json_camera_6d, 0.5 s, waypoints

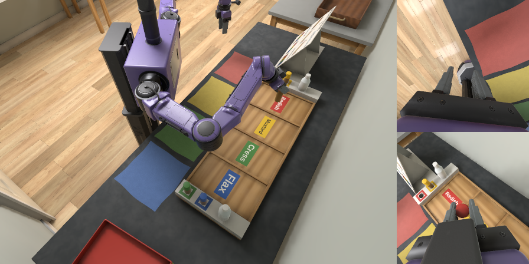R 370 -194 1029, 65 23 72, 32 78 -54, 30. L 144 -604 1381, 2 56 83, 32 78 -54, 44. Base. Camera 1800, -3 -56 -83
{"right": {"position": [0.370, -0.194, 1.029], "rotation": [0.690, -0.578, -0.435, 0.315, 0.781, -0.539], "gripper": 0.030}, "left": {"position": [0.144, -0.604, 1.381], "rotation": [0.948, -0.275, 0.162, 0.319, 0.778, -0.541], "gripper": 0.044}, "base": [0.000, 0.000, 0.000]}

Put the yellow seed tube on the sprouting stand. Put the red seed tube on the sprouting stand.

{"right": {"position": [0.369, -0.191, 1.028], "rotation": [0.689, -0.579, -0.436, 0.315, 0.782, -0.538], "gripper": 0.020}, "left": {"position": [0.146, -0.602, 1.380], "rotation": [0.950, -0.268, 0.157, 0.310, 0.781, -0.543], "gripper": 0.044}, "base": [0.000, 0.000, 0.048]}
